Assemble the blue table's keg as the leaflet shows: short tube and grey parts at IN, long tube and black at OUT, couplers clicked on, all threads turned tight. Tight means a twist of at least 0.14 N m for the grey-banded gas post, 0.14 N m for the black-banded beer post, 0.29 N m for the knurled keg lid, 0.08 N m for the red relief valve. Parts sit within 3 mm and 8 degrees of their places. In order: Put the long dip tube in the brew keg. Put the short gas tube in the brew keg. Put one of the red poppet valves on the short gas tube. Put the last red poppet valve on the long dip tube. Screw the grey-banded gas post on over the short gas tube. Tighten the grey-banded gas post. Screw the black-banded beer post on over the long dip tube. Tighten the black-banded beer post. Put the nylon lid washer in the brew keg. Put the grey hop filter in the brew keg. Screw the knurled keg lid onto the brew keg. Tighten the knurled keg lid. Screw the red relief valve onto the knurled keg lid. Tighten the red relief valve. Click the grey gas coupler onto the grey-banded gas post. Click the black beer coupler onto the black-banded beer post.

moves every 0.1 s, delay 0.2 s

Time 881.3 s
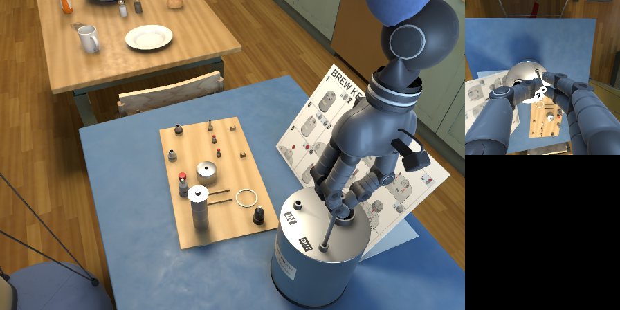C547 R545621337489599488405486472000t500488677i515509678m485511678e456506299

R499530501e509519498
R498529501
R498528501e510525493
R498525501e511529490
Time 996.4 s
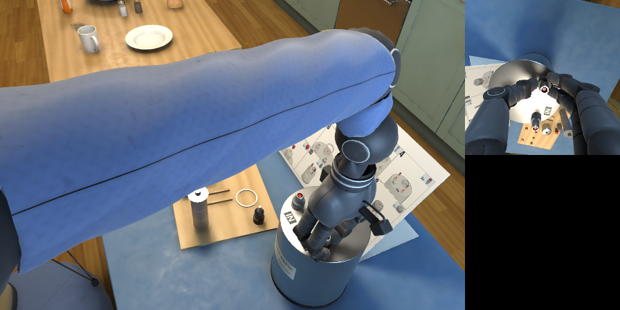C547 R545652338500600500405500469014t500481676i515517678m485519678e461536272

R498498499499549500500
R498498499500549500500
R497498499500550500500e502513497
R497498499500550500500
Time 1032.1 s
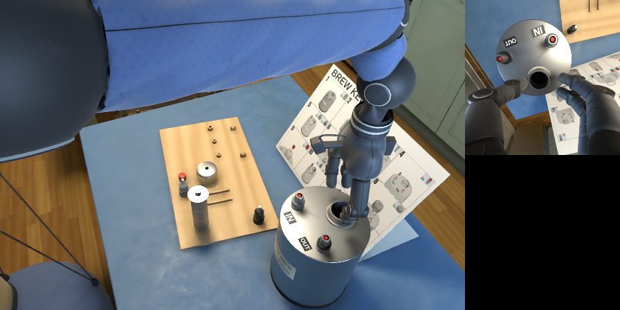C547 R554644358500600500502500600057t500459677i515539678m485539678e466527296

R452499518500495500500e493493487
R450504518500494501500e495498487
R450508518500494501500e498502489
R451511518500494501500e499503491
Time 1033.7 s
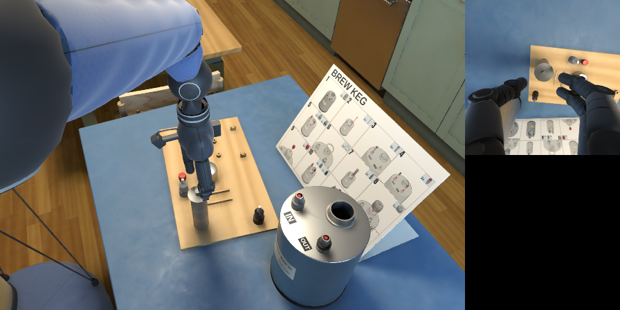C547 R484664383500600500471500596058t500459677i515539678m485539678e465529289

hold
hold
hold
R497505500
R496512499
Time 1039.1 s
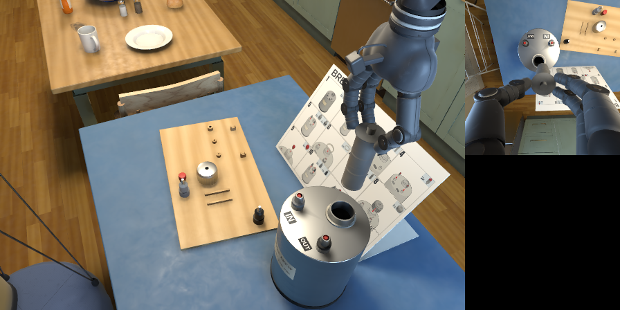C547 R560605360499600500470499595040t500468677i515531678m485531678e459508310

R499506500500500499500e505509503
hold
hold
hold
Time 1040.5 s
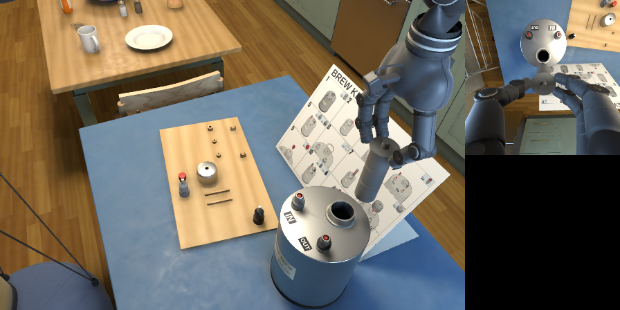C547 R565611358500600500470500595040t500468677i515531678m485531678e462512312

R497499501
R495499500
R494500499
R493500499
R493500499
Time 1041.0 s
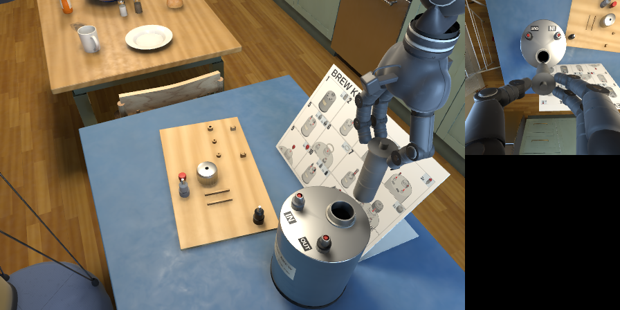C547 R564611358500600500470500595040t500468677i515531678m485531678e462511311

R493500500
R494500500
R494500500
R494500500500500501500
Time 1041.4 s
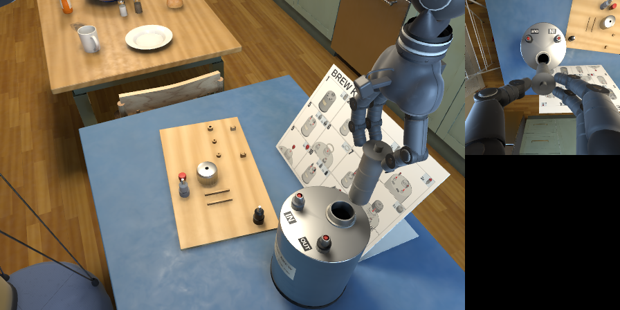C547 R562612357500600500470500595040t500468677i515531678m485531678e461511308

R493501499
R494501499
R494501499
R494501500
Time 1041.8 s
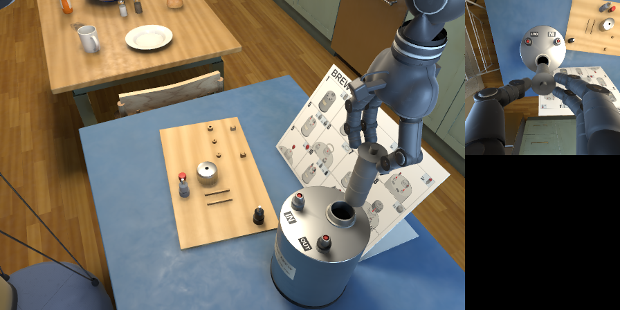C547 R560613357499600500470500595040t500468677i515531678m485531678e461511306

R494501500
R494501500
R494502500
R495502499
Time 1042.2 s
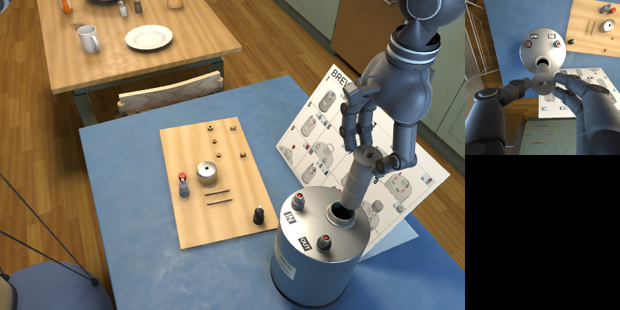C547 R558614356499600500470500595040t500468677i515531678m485531678e460511304

R495503499
R496503500
R496503501
R497503501
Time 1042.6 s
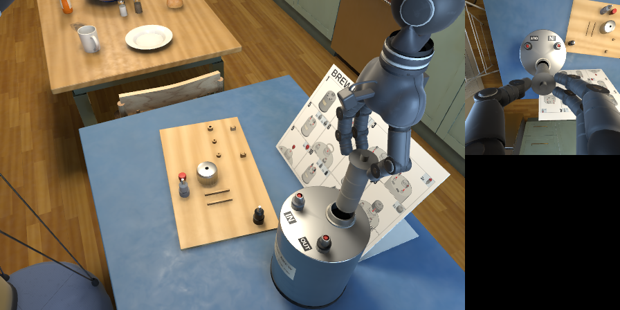C547 R556616355499600500470500595040t500468677i515531678m485531678e460512301

R497503501
R497503501
R498502501
R498501501
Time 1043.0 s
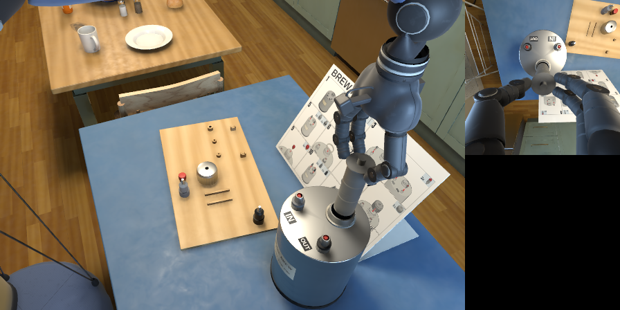C547 R556618355499600500470500595040t500468677i515531678m485531678e460512300

R498501501
R498501501
R499501501
R499501501
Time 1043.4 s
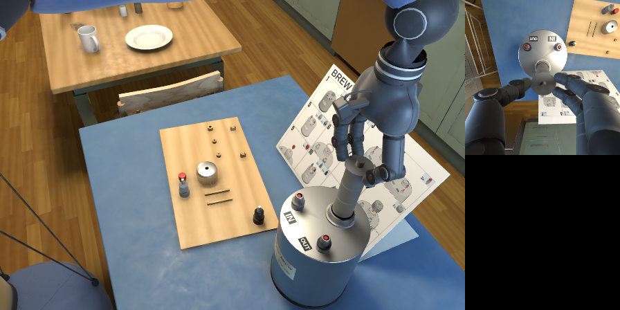C547 R556619355499600500470500595040t500468677i515531678m485531678e460513300

R498501501
R498501501
R498501501
R498501501
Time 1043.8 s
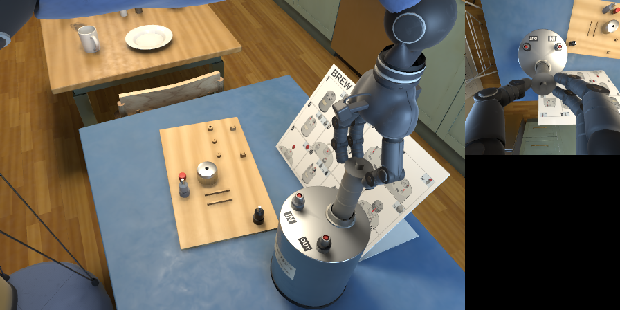C547 R556620355499600500470500595040t500468677i515531678m485531678e461514300

hold
hold
hold
R498504500
R498511500
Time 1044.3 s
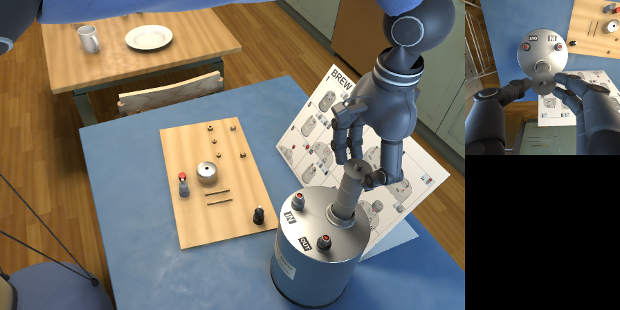C547 R556621355499600500470500595040t500468677i515531678m485531678e461514299

R499518501e506512502
R499521501
R499523501
R499524501
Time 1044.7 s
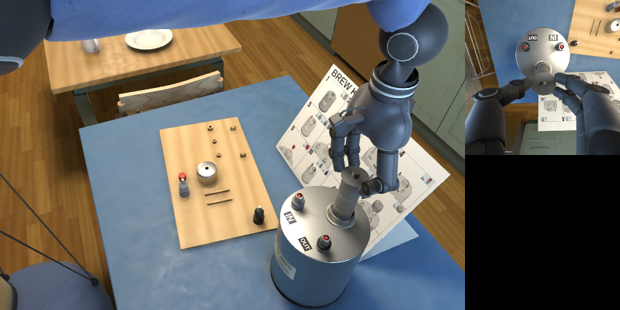C547 R556628355499600500470500595040t500468677i515531678m485531678e462517299

R498525501
R498525501
R498525501
R498524501
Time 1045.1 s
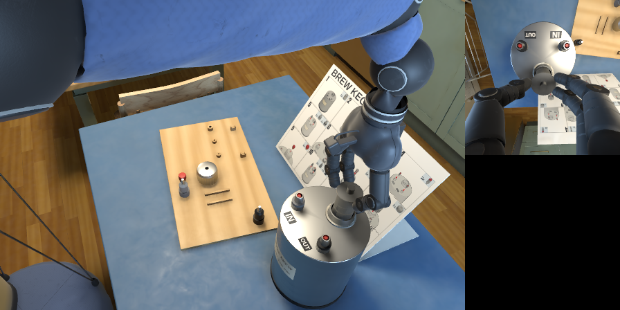C547 R556639355499600500470500595040t500468677i515531678m485531678e465523298

R499519501e508524496
R499515501
R499510500
R498505501
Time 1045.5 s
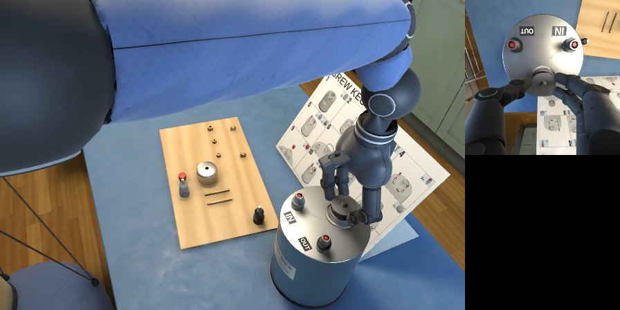C547 R556649355499600500470500595040t500468677i515531678m485531678e467530296

hold
hold
Rt500503499i500497499m500497499
R498497501t500499500i500500501m500500501
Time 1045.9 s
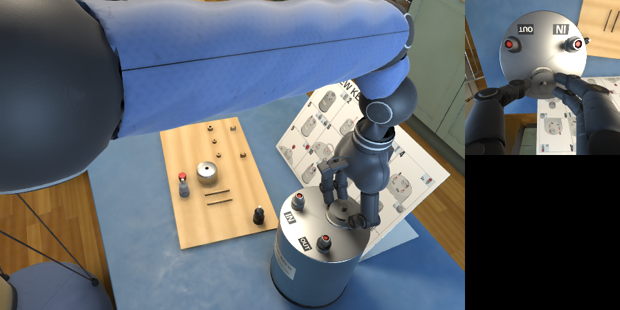C547 R556651355499600500470500595040t500468676i515531678m485531678e468533295

R498490501t500498500i500502500m500502500
R498482502t500498500i500503500m500503500
R494475505t500497500i500504500m500504500
R488473510500499500500t500493500i500508500m500508500
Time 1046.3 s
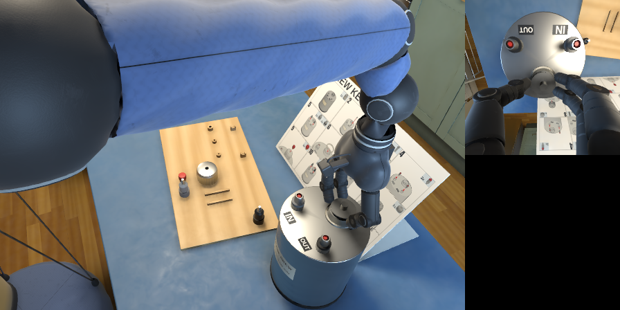C547 R556648356499600500470500595043t500466677i515532678m485532679e467531295

R478478520500497500500t500488500i500512500m500513500
R468486529500495500500t500489500m500511499
R462495535499493500500e498492506
R459501538499491500500e500495509
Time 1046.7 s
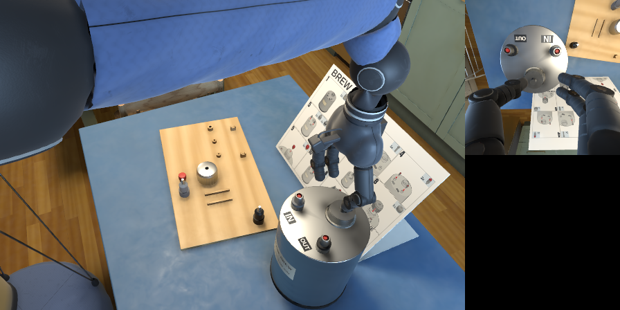C547 R549640362500600500467499595060t500458677i515541678m485541679e465526294

R458505539500491501500m500501500e502499509
R459510538501491501500e503503508
R460513536501491501500e504505510
R460515536500492500500e506508513
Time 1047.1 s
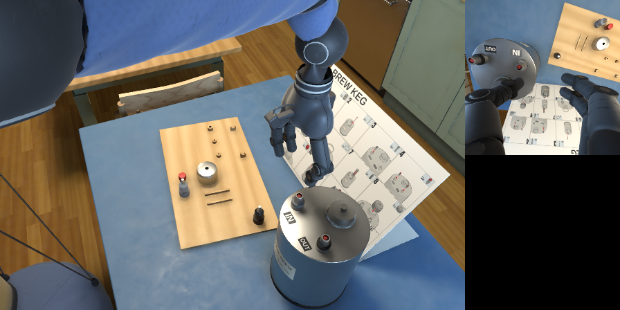C547 R533641377500600499456501590070t500453677i515545678m485546678e464523296

R461516537500492500500e507508516
R462519536501491501500e507509518
R462521535501491501500
R462524534500491500500
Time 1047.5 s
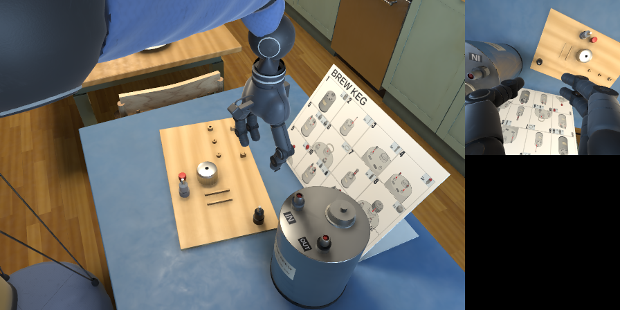C547 R516649393500600499445501583070t500453677i515545678m485546678e466524302

R464526533500491500500
R465529532501491500500
R467532530501491500500e509519525
R469535529501491500500e509521527
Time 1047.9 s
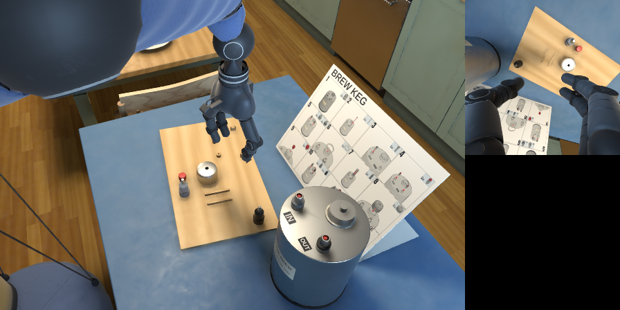C547 R501660407500600499434501575070t500453677i515545678m485546678e469528311

R472539526500492500500e509524527
R476542522500492500500e509528525
R482541516501492500500e508529518
R489537510501493500500e506525514
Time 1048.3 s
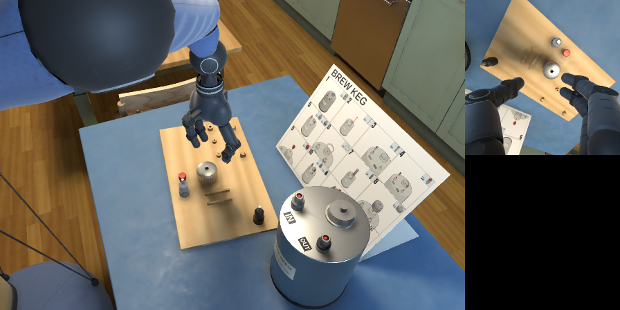C547 R488676419500600499425501566070t500453677i515545678m485546678e473537323

R494526504e504518508
R497515502500498500500e503513504
R498506501500498500500
hold
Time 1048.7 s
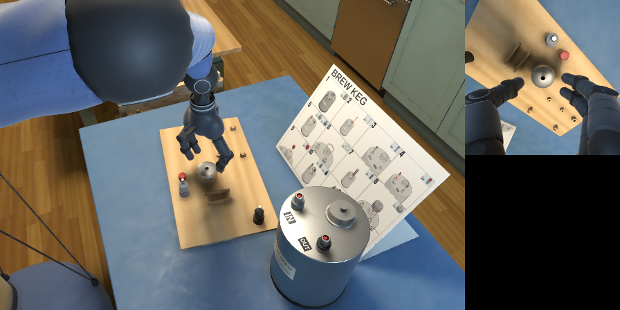C547 R485691423500600500420500560070t500453677i515545678m485546678e475546330

hold
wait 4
R500499500
hold
hold
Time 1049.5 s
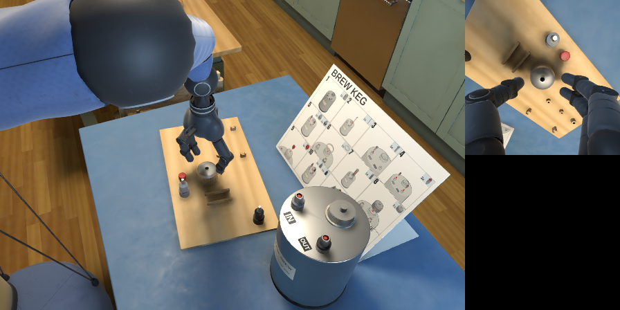C547 R484692423500600500419500559070t500453677i515545678m485546678e476548331

R499499501
hold
R499500501
R499506501
R499512500
R499517500
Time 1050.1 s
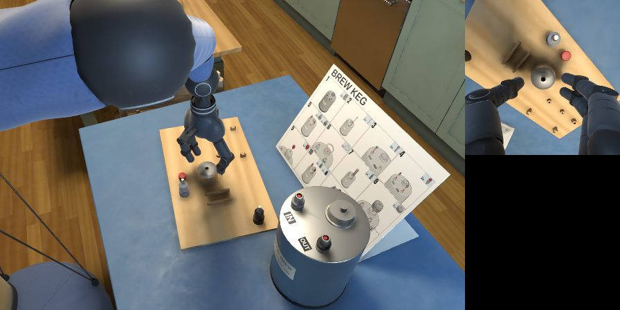C547 R485692423500600500419500559070t500453677i515545678m485546678e476548331

R499517501
R499514501
R499508501
R499503501
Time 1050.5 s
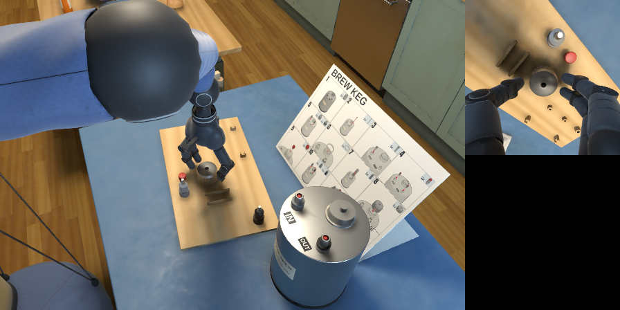C547 R485700422500600500419500559070t500453677i515545678m485546678e477554332

hold
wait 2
Rt500505500i500495500m500495500
hold
Rt500505500i500495500m500495500
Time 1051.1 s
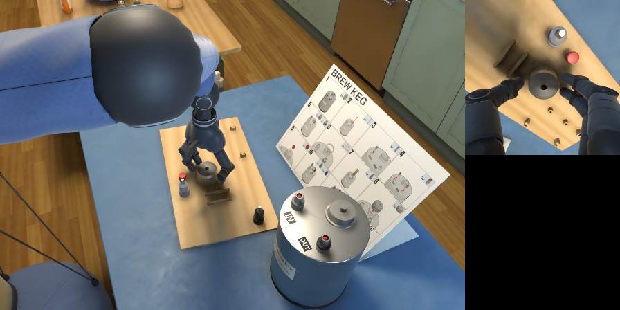C547 R485702422500600500419500559069t500454677i515545678m485546678e477555332

Rt500505500i500495500m500495500
Rt500505500i500495500m500495500
Rt500505500i500495500m500495500
Rt500505500i500495500m500495500
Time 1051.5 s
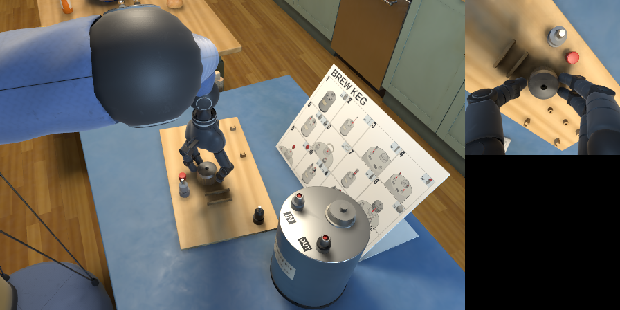C547 R485702422500600500419500559056t500460677i515539678m485539678e477555332

Rt500500499i500500499m500495500
Rt500503499i500498499m500498499
Rt500506499i500496499m500497499
Rt500509499i500494500m500496499
Ri500495499
Ri500494499m500495499
hold
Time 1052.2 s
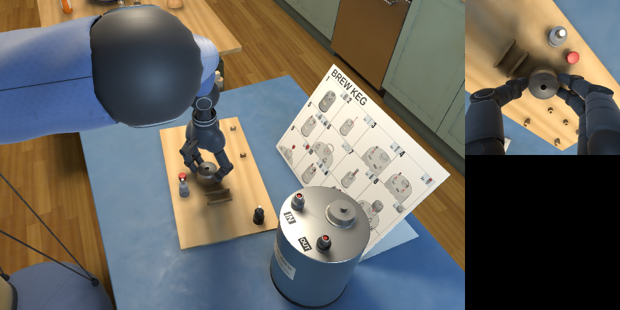C547 R485702422500600500419500559052t500463677i515537678m485537678e477555332

hold
R499490500t500512497i500490498m500491498
R499480500t500519495i500485497m500485497e498487496
R502468498500497499500t500520494i500484496e496478493
R505459495500493500500t500520494i500483496m500484496e494471491
R508456491500488500500
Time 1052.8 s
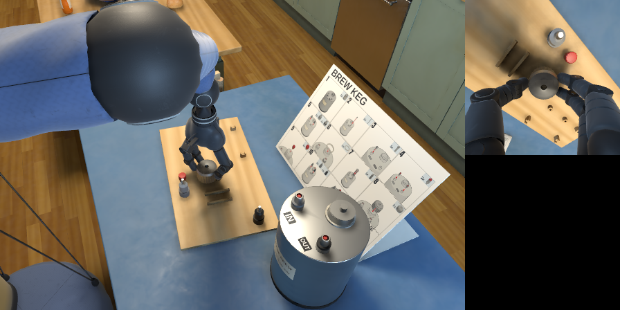C547 R485696422500600500419500558050t500463676i515536678m485536678e476549330

R513457488500484500500
R516461484500483500500
R518463483499482501500e491472485
R520465481499482500500e490472487
